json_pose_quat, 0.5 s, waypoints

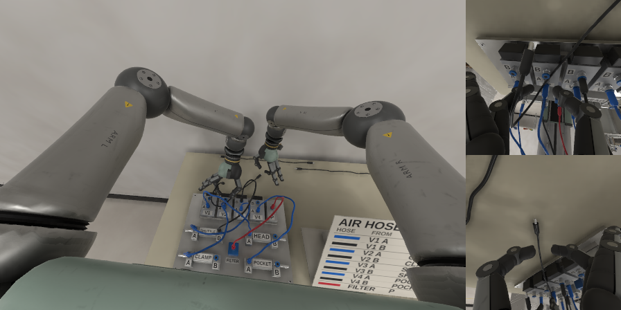R 590 -94 918, -23 11 -97, -67 -74 7, 22, tips 0 -21 129, 23 98 133, 0 19 130, -23 101 131. L 431 68 956, -48 13 -87, -9 -99 -10, 29, tips 0 24 145, 23 -102 129, 0 -23 146, -23 -102 129. Base. Head 6 49. Camera 134 7 1555, 65 7 -76, 10 -99 0
{"right": {"position": [0.590, -0.094, 0.918], "rotation": [0.010, -0.923, 0.364, 0.128], "gripper": 0.022, "thumb": [0.000, -0.021, 0.129], "index": [0.023, 0.098, 0.133], "middle": [0.000, 0.019, 0.130], "ring": [-0.023, 0.101, 0.131]}, "left": {"position": [0.431, 0.068, 0.956], "rotation": [0.060, -0.966, 0.033, 0.248], "gripper": 0.029, "thumb": [0.000, 0.024, 0.145], "index": [0.023, -0.102, 0.129], "middle": [0.000, -0.023, 0.146], "ring": [-0.023, -0.102, 0.129]}, "base": [0.000, 0.000, 0.000], "head": [0.101, 0.859]}

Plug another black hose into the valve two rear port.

{"right": {"position": [0.598, -0.087, 0.855], "rotation": [0.009, -0.926, 0.356, 0.129], "thumb": [0.000, -0.020, 0.128], "index": [0.023, 0.104, 0.127], "ring": [-0.023, 0.103, 0.129]}, "left": {"position": [0.431, 0.069, 0.956], "rotation": [0.061, -0.966, 0.033, 0.248], "gripper": 0.030, "thumb": [0.000, 0.025, 0.145], "index": [0.023, -0.103, 0.130]}, "head": [0.102, 0.856]}
